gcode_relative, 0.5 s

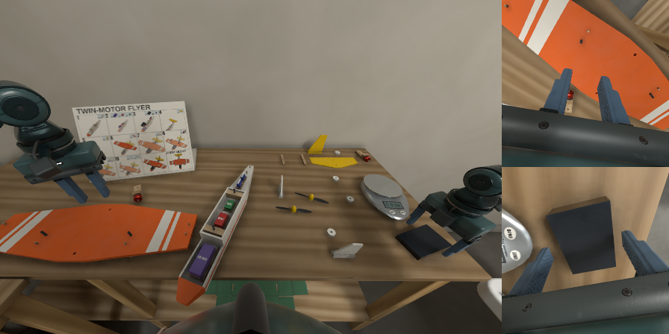R 379 -502 44, -1 1 -100, -97 -26 0, 88. L 392 366 198, 1 0 -100, -40 92 -1, 34. Base. Head 0 38. Camera 116 0 494, 79 0 -62, 0 -100 0

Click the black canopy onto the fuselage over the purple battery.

T1 G91 G1 X0.0 Y-0.1 Z-18.3
